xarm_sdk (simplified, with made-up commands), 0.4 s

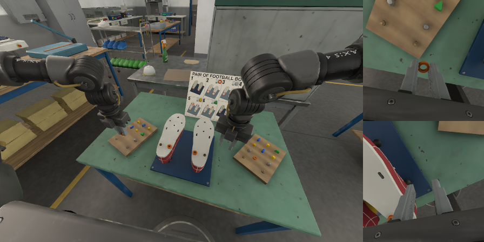R 431 -117 187, 0 1 -100, -38 -93 -1, 29. L 444 343 157, 1 0 -100, -10 -99 0, 18. Base. Camera 130 13 593, 70 12 -71, 16 -99 0
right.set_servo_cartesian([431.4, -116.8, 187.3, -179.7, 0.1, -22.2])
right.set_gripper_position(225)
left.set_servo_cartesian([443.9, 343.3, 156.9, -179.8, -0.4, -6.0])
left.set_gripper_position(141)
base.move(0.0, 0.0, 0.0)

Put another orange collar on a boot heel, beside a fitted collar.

right.set_servo_cartesian([461.0, -209.5, 150.1, -180.1, 0.0, -13.3])
left.set_servo_cartesian([425.9, 246.2, 195.4, -180.1, -0.1, -6.0])
left.set_gripper_position(0)
